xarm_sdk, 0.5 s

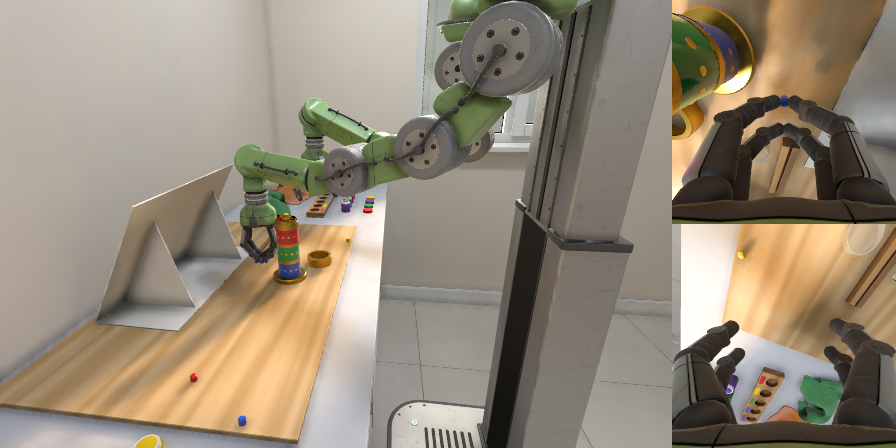R 485 -345 949, 0 0 -100, 90 43 0, 100, tips 19 -58 146, 18 59 147, -18 58 147, -18 -58 147. L 585 -78 847, 0 0 -100, 98 20 0, 7, tips 19 11 147, 18 -12 147, -18 -6 146, -18 6 146. Base. Camera 239 777 1260, 15 -93 -34, -99 -16 -2
right.set_servo_cartesian([484.8, -344.8, 949.2, 180.0, -0.1, 115.7])
right.set_gripper_position(677)
right.move_thumb(18.5, -57.9, 146.5)
right.move_index(18.4, 58.5, 146.6)
right.move_middle(-18.4, 58.0, 146.5)
right.move_ring(-18.4, -58.2, 146.5)
left.set_servo_cartesian([584.7, -77.9, 847.1, -179.8, 0.1, 101.5])
left.set_gripper_position(46)
left.move_thumb(18.5, 11.2, 146.6)
left.move_index(18.4, -11.7, 146.9)
left.move_middle(-18.4, -6.3, 145.7)
left.move_ring(-18.4, 6.0, 145.8)
base.move(0.0, 0.0, 0.0)

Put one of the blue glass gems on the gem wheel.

right.set_servo_cartesian([484.8, -344.8, 949.2, 180.0, 0.0, 115.7])
right.set_gripper_position(678)
right.move_thumb(18.5, -58.5, 146.5)
right.move_index(18.4, 58.4, 146.6)
right.move_middle(-18.4, 58.2, 146.1)
right.move_ring(-18.4, -57.7, 146.1)
left.set_servo_cartesian([554.7, -121.5, 932.2, -179.9, 0.1, 93.6])
left.set_gripper_position(0)
left.move_thumb(18.5, 5.1, 144.3)
left.move_index(18.4, -1.4, 143.0)
left.move_middle(-18.4, -0.2, 143.1)
left.move_ring(-18.4, -0.1, 143.1)
base.move(0.0, -0.1, 0.0)
